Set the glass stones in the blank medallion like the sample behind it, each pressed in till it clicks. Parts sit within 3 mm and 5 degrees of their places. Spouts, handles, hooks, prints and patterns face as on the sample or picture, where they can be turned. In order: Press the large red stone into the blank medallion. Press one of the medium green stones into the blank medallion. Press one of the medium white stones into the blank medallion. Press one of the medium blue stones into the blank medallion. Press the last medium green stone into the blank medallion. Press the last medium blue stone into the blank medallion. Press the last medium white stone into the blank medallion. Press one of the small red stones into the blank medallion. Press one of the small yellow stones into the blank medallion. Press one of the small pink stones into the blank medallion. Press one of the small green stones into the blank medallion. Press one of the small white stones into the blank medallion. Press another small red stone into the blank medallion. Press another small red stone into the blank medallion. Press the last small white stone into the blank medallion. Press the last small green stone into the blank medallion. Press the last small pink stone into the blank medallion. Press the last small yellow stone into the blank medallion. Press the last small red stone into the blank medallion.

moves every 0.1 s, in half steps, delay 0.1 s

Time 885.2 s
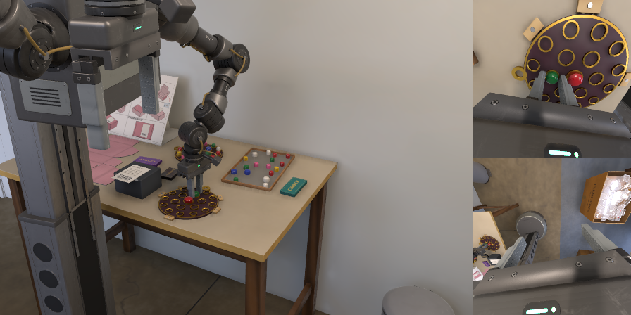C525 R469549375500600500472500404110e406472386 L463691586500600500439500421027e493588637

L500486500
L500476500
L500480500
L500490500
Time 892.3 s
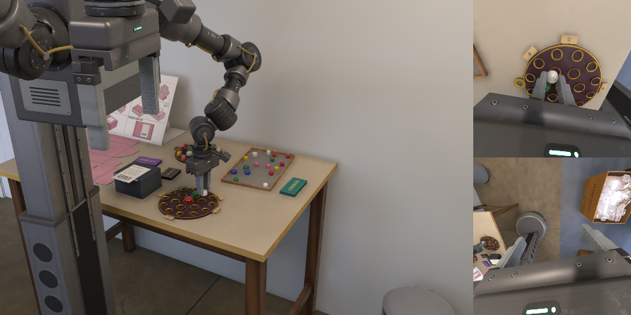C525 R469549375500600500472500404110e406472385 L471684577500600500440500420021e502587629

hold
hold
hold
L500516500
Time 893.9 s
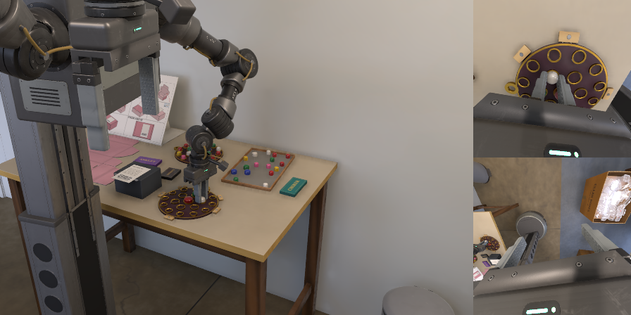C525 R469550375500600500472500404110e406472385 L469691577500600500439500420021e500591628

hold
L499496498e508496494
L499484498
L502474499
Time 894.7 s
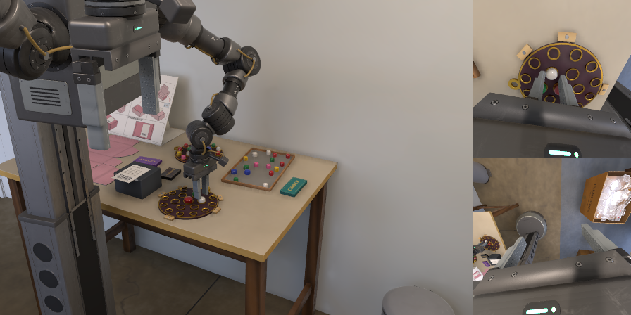C525 R469549375500600500472500404110e406472385 L469687576500600500440500420027e502589627

L500500500
L500500500500500500473
hold
hold
hold
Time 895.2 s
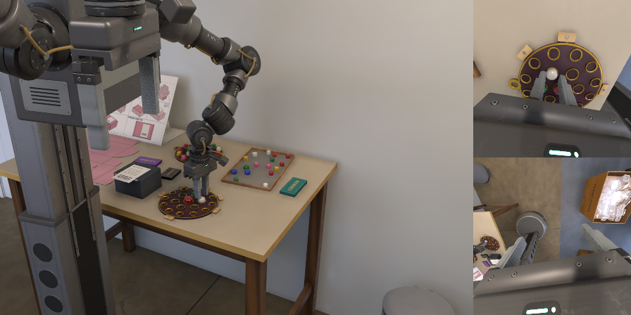C525 R469549375500600500472500404110e406472385 L469687576500600500440500420017e502589627

hold
hold
L500502500
L500510500
L500520500
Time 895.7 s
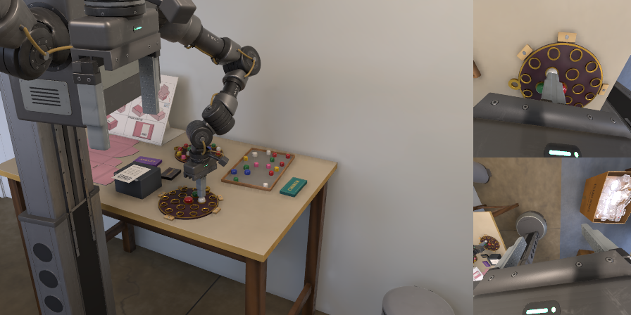C525 R469549375500600500472500404110e406472385 L470687577500600500440500420000e502589627

L500524500
L500528500
L500532500
hold
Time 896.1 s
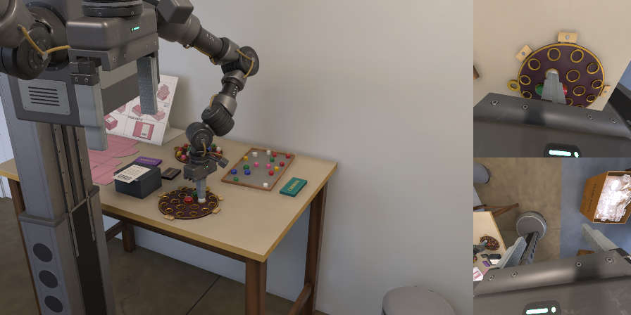C525 R468549374500600500472500404110e406472385 L470689577501600500439501420000e501589628

L504502502500500500510
L504502502500500500505
hold
hold
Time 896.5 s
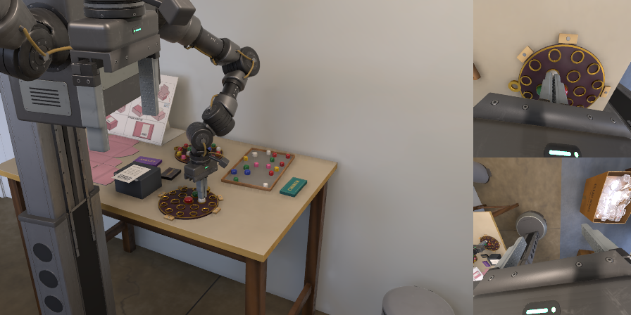C525 R469550375500600500472500404110e406472385 L470689577501600500439501420001e501590628

hold
L498502501
L494496502500500503500
L486490501
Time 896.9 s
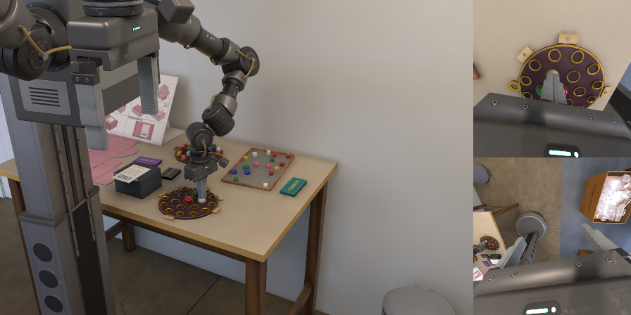C525 R468549374500600500472500404110e406472385 L470689577501600500439501420000e501590628

L470490498
L455494497
L449498497
L458502498
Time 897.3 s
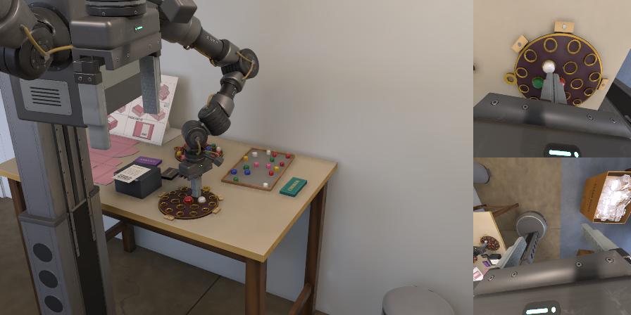C525 R469549375500600500472500404110e406472385 L464687577500600500439500420000e500592627

L476504499
L493502501
hold
R500502500
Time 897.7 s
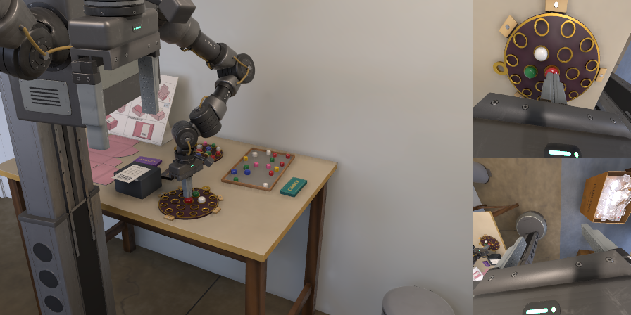C525 R469549375500600500472500404110e406472385 L458687576500600500439500420000e497595627

hold
L502506499
L502512499
L502510499
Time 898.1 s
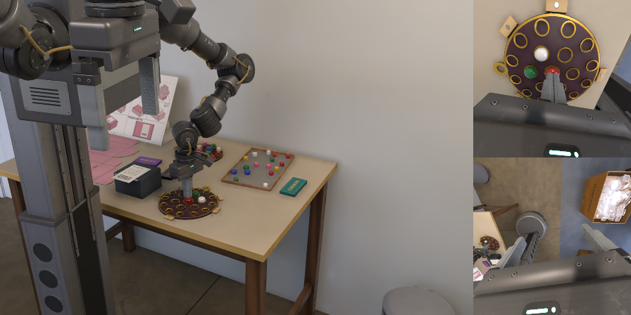C525 R469550375500600500472500404110e406472385 L458688576500600500439500420000e497595627

hold
hold
L500512500
L500518500
L500522500
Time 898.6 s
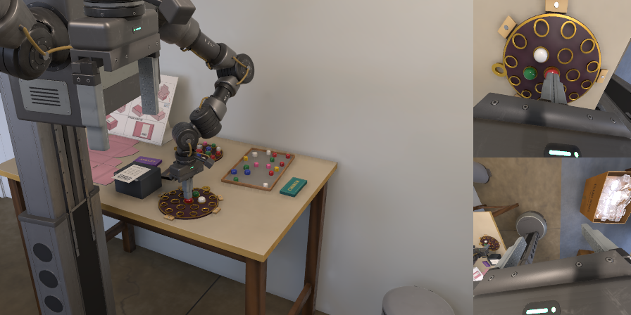C525 R468550375500600500472500404110e406472385 L458689576500600500439500420000e497595628

L500526500
hold
hold
L501504502
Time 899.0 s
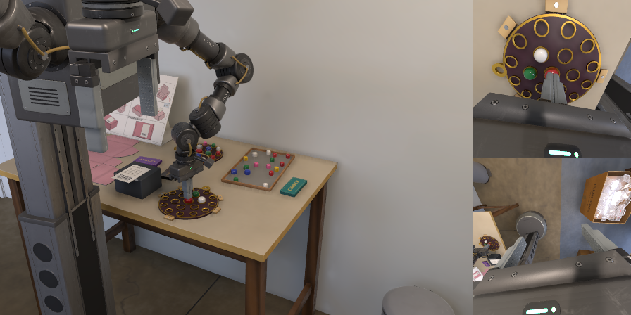C525 R468550374500600500472500404110e406472385 L458689576501600500439500420000e496595628

L507484505498500501531
L525474526
L545478551
L559486565e489426564
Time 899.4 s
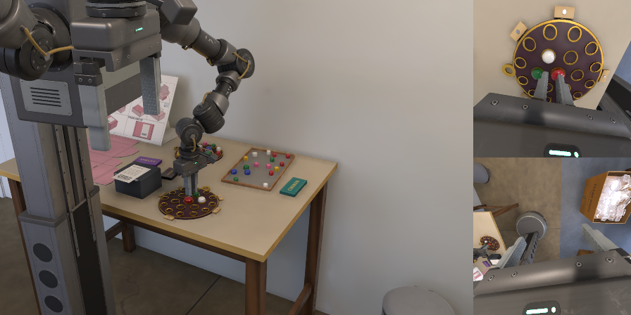C525 R469550375500600500472500404110e406472385 L462685580500600499439499420024e497591631

L564492569
L567496572
L568498574
L567500572
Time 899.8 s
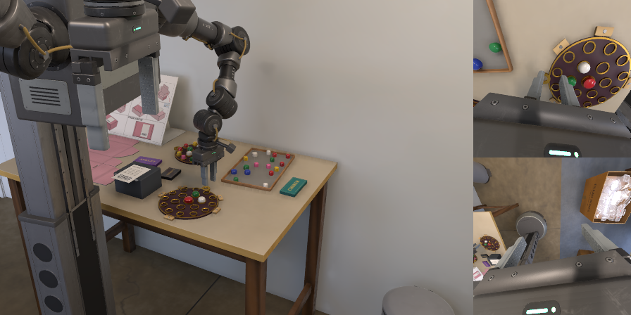C525 R469549375500600500472500404110e406472385 L477684596500600499439499420031e493576645

L567502569
L567502572
L567504572
L566506571
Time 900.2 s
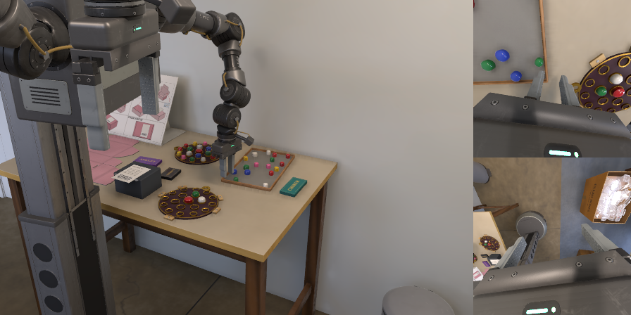C525 R469549375500600500472500404110e406472385 L491684611500600499439499420031e489566652

L566506571
L557508560
L544508549e509494495
L528506532e509496495
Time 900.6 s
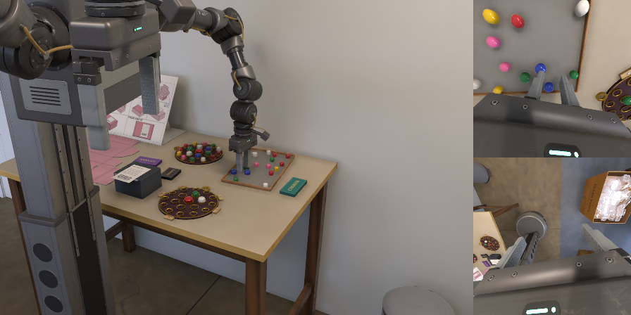C525 R469549375500600500472500404110e406472385 L505686625500600499440499420031e487563654

L518504516
hold
L501500502
hold
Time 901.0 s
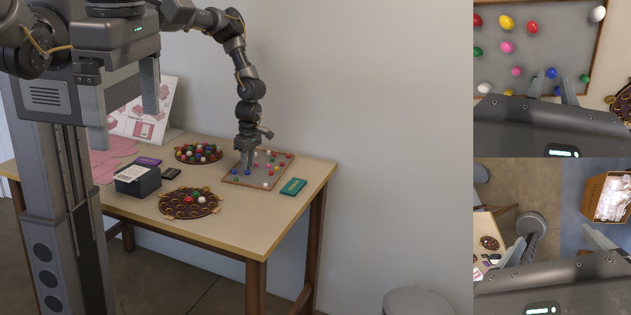C525 R469550375500600500472500404110e406472385 L508687629500600499439499420031e489562654

hold
L499514498
L499528498
L500524500
L500512500
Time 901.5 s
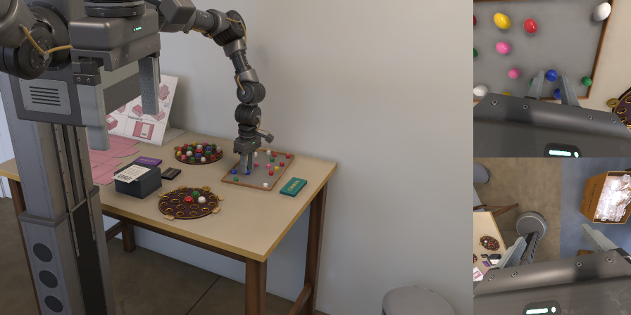C525 R469550375500600500472500404110e406472385 L507690628500600499439499420031e490565652

hold
hold
L498500501502500499469
L500500500
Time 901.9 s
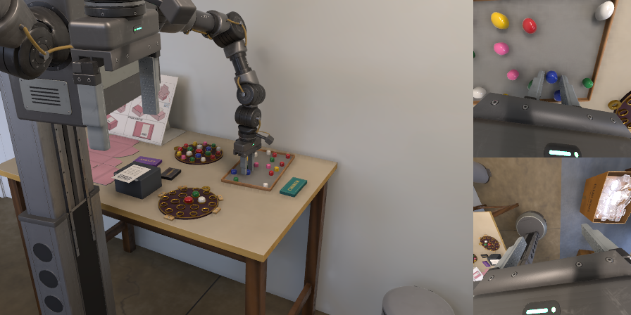C525 R469550375500600500472500404110e406472385 L508691629500600499440500420031e490566652

hold
hold
hold
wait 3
L499476498
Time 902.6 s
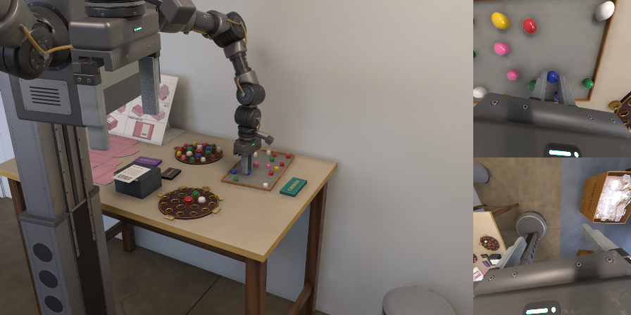C525 R469550375500600500472500404110e406472385 L508691629500600500440500420021e490566652

L495456494
L478460469
L459476441
L448486424
